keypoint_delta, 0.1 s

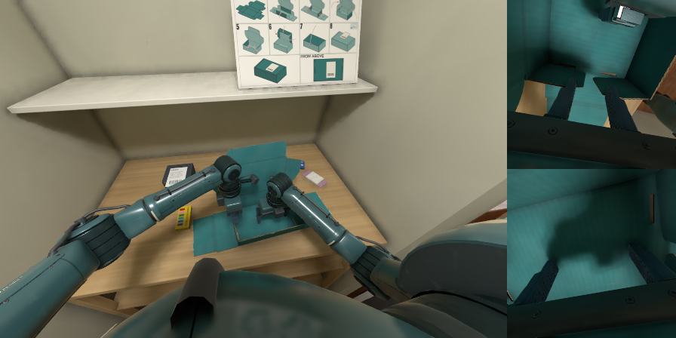R 74 593 362, -2 100 9, 96 0 28, 100. L -69 524 327, 1 100 -7, 26 -7 -96, 42. Base. Head -14 43. Camera 609, 0 68 73, 100 0 0

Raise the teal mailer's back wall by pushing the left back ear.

R501513500496500496505499498 L505511483486509552492491528
